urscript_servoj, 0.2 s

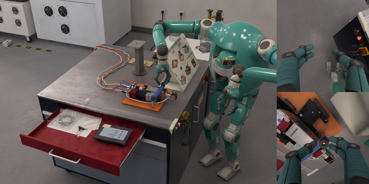R joints 86 67 -75 105 91 -81 -111, 466 -227 910, 0 1 -100, -98 22 0, 31, tips 0 -25 145, 12 24 147, -12 24 147. L joints 65 80 -50 127 -111 80 -27, 456 273 944, 37 1 -93, 0 -100 -1, 47, tips 0 33 146, 12 -32 146, -12 -31 146. Torso joints 467. Base. Camera 1721 1118 2002, -52 -67 -54, -78 63 -3
servoj([1.5033, 1.1771, -1.3003, 1.8347, 1.5852, -1.4148, -1.9331]) # right
rq_move(191) # right
set_thumb([0.000, -0.025, 0.145]) # right
set_index([0.012, 0.024, 0.147]) # right
set_middle([-0.012, 0.024, 0.147]) # right
servoj([1.1275, 1.3977, -0.8699, 2.2156, -1.9381, 1.3901, -0.4629]) # left
rq_move(159) # left
set_thumb([0.000, 0.033, 0.146]) # left
set_index([0.012, -0.032, 0.146]) # left
set_middle([-0.012, -0.031, 0.146]) # left
set_torso([0.467])
set_base([0.000, 0.000, 0.0000])

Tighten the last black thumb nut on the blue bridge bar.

servoj([1.5112, 1.1790, -1.3093, 1.8409, 1.5841, -1.4056, -2.4416]) # right
rq_move(201) # right
set_thumb([0.000, -0.021, 0.145]) # right
set_index([0.012, 0.019, 0.147]) # right
set_middle([-0.012, 0.019, 0.147]) # right
set_thumb([0.000, 0.033, 0.145]) # left
set_index([0.012, -0.031, 0.146]) # left
